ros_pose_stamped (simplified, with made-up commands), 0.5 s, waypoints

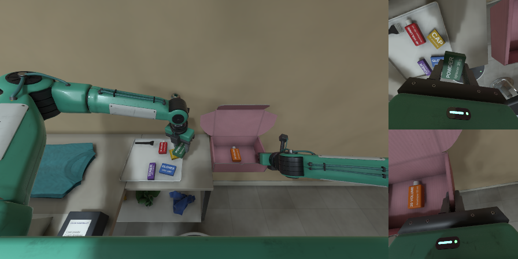R 516 -332 84, 66 0 -75, 0 -100 0, 9. L 514 56 155, 0 0 -100, -45 -89 0, 48. Base. Head 0 47. Camera 135 -1 681, 68 0 -73, 0 -100 0
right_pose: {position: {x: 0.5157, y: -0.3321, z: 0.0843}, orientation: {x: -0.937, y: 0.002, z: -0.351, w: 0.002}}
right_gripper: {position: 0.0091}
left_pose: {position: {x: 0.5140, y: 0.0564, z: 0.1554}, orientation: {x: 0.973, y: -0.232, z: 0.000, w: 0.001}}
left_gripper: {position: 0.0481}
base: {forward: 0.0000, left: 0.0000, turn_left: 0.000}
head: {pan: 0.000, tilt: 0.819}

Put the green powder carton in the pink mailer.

right_pose: {position: {x: 0.5158, y: -0.3321, z: 0.0850}, orientation: {x: -0.936, y: 0.003, z: -0.352, w: 0.005}}
right_gripper: {position: 0.0000}
left_pose: {position: {x: 0.5403, y: -0.1468, z: 0.1521}, orientation: {x: 1.000, y: -0.002, z: 0.002, w: 0.004}}
left_gripper: {position: 0.0383}
base: {forward: 0.0001, left: -0.0001, turn_left: 0.000}
